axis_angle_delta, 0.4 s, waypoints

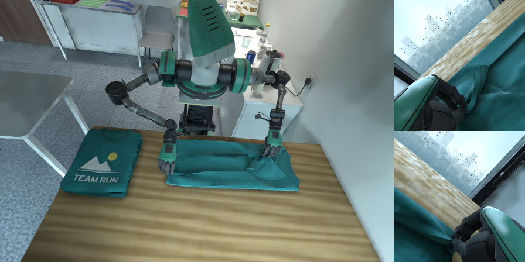R 587 -137 39, 37 -1 -93, 93 0 37, 0, tips 17 47 121, 22 57 126, 5 55 124, -12 50 122, -28 52 110. L 449 362 51, 24 -3 -97, -96 13 -24, 0, tips 16 -48 121, 24 -56 126, 4 -54 125, -13 -50 122, -28 -52 109. Base. Camera 989 -81 829, -64 6 -76, -2 99 10

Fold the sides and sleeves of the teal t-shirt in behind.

right position: -0.3 0.0 -0.2; rotation: -0.30 0.95 -0.03 0.7; thumb: 0.2 1.9 -1.0; index: -0.2 -1.8 -0.7; middle: 0.0 -0.7 -0.3; ring: 0.0 0.0 0.0; little: 0.0 0.0 0.0
left position: -0.3 0.0 -0.3; rotation: 0.05 0.09 0.99 0.7; thumb: 0.3 -1.9 -1.0; index: -0.3 1.7 -0.8; middle: 0.1 0.7 -0.3; ring: 0.0 0.0 0.0; little: 0.0 0.0 0.0
base: 0.0 0.0 0.0
